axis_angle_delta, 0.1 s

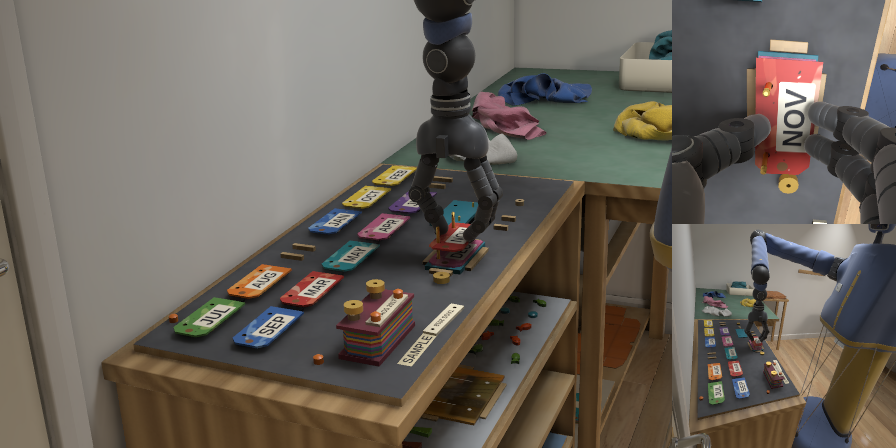R 571 -95 70, -2 0 -100, -98 -21 2, 30, tips 0 -23 177, 15 29 179, -15 29 179. Base. Camera -189 1099 617, 60 -72 -36, -78 -62 -6

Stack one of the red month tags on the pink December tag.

position: 0.0 0.0 -0.5; rotation: 0.26 -0.83 -0.50 0.1; gripper: 1.5; thumb: 0.0 1.1 -0.4; index: 0.0 -0.9 -0.2; middle: 0.0 -0.9 -0.2
base: 0.0 0.0 0.0
